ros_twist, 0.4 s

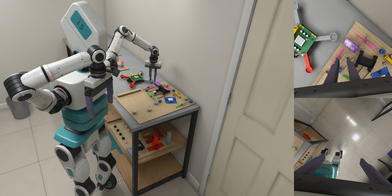R 318 -194 403, 0 0 -100, 0 -100 0, 128. L 154 697 88, 0 0 -100, 97 23 0, 27. Base. Camera 881 -875 1020, -37 75 -54, 89 46 3

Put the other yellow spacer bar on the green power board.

right_twist: {linear: {x: 0.000, y: 0.000, z: 0.000}, angular: {x: 0.00, y: 0.00, z: 0.00}}
right_gripper: {position: 0.128}
left_twist: {linear: {x: 0.228, y: -0.011, z: -0.028}, angular: {x: 0.01, y: 0.00, z: 0.67}}
left_gripper: {position: 0.027}
cmd_vel: {linear: {x: 0.000, y: 0.000}, angular: {z: 0.000}}
